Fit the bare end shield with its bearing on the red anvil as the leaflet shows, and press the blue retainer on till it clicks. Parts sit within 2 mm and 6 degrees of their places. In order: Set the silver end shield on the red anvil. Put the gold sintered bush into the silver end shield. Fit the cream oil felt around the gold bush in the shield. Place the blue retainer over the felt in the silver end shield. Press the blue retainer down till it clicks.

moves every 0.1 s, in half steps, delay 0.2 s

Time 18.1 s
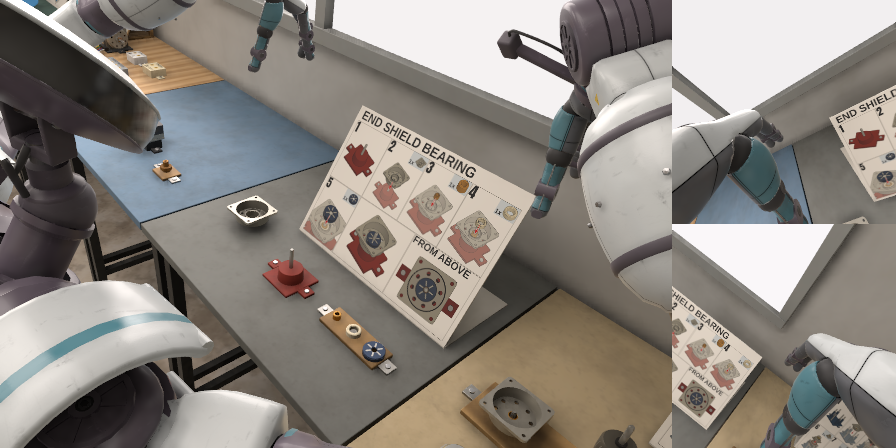C535 R584582401500600500566500575119t521486652i530630654m506630655e582588285 L481584515500600499433500426119t522514652i530370654m506370654e365589498

hold
B495500500
B482500500
B468500500
B463500500
B469500499
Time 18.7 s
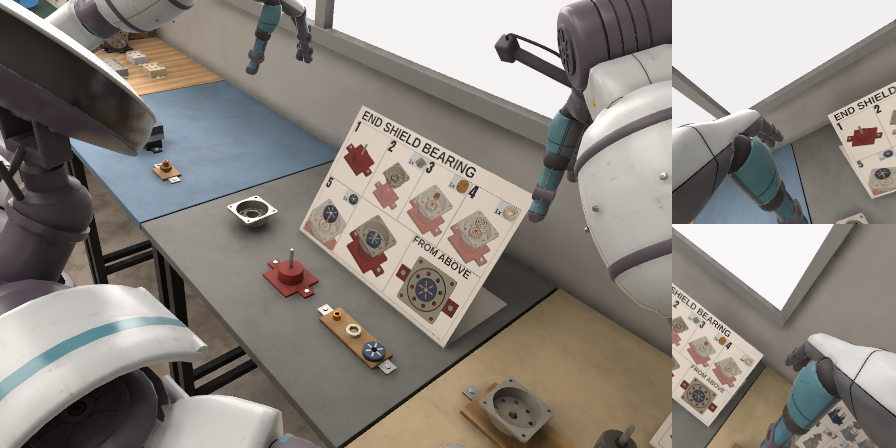C535 R581583398500600499566501575119t521486652i530630654m506630655e578588280 L477585512499600499433499426119t522514652i530370654m506370654e360589493

B483500499
hold
hold
hold
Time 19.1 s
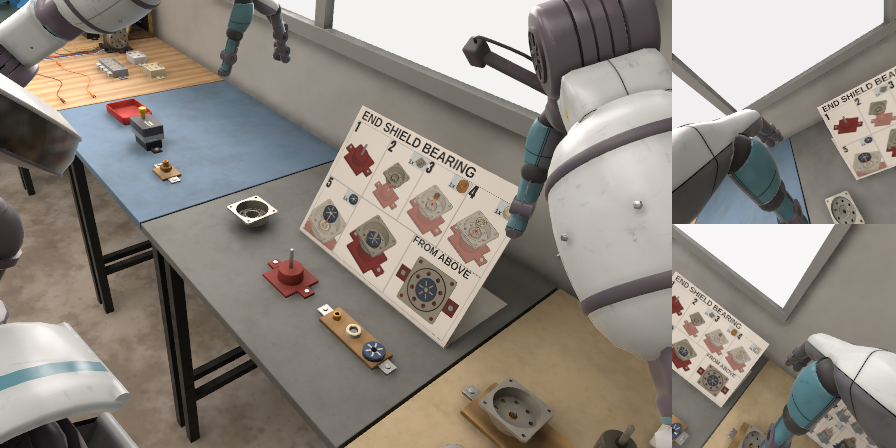C535 R573581388501600500567499575119t521486652i530630654m506630655e572588273 L470583503501600500433500426119t522514652i530370654m506370654e354589486

hold
hold
hold
hold
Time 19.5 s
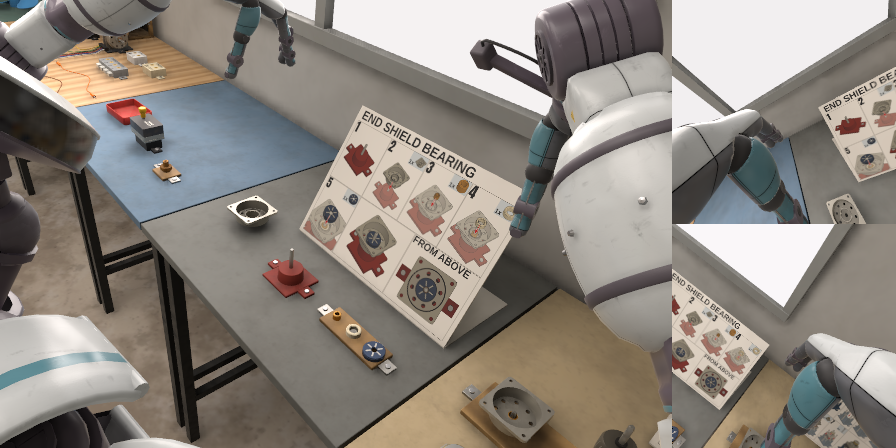C535 R574582390500600500567500575119t521486652i530630654m506630655e572588274 L471584504500600500433500426119t522514652i530370654m506370654e355589487

hold
hold
hold
Rm500499500
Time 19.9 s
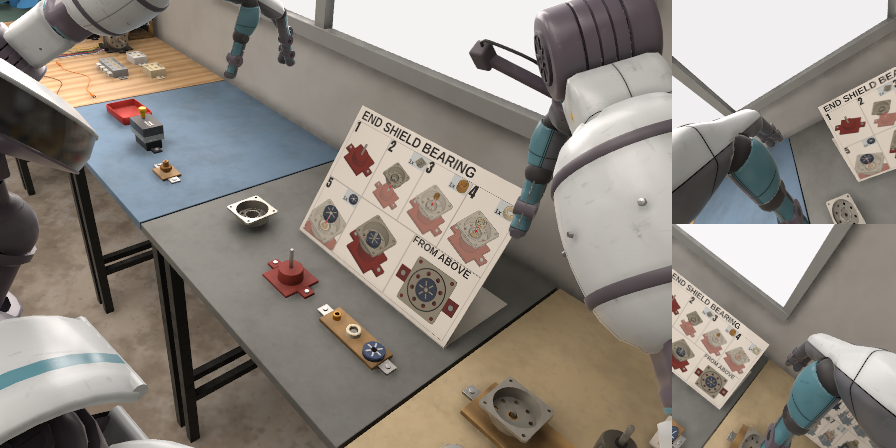C535 R575582390500600500567500575119t521486652i530630654m506630655e572588274 L471584504500600499433500426119t522514652i530370654m506370654e355589487

Ri498500500m500485501
Ri495500500m500447484
Ri493500499m502430455
Ri494500499m503447446
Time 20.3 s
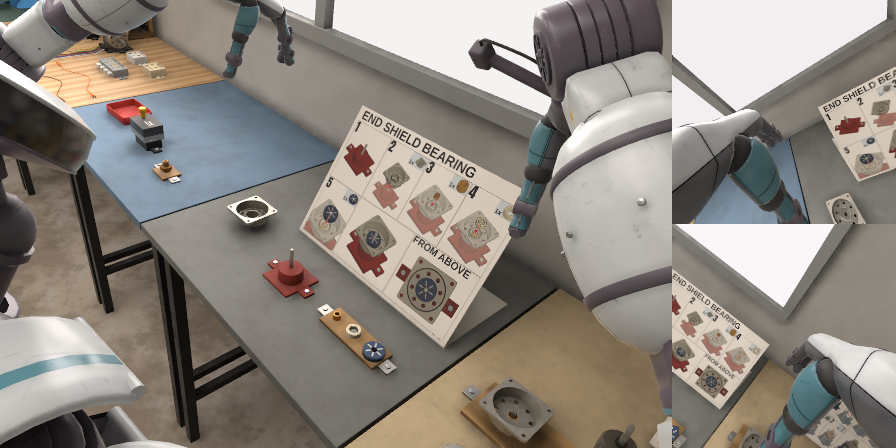C535 R574582390500600500567500575112t521486652i528629654m505608653e572588274 L471584504500600499433500426119t522514652i530370654m506370654e355589487

Rm502478461
Rm501495484
Rm500498492
Rm500500494
